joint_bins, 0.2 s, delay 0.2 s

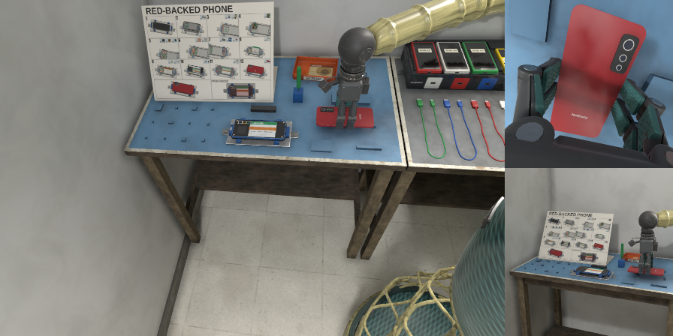R joints 80 58 90 122 81 87 29, 610 -226 866, 0 -1 -100, 58 -81 1, 78. Torso joints 640. Base. Camera 272 425 1585, 46 -37 -81, -72 -69 -9

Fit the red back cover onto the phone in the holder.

129 109 129 111 128 133 130 169 128 128 128 128
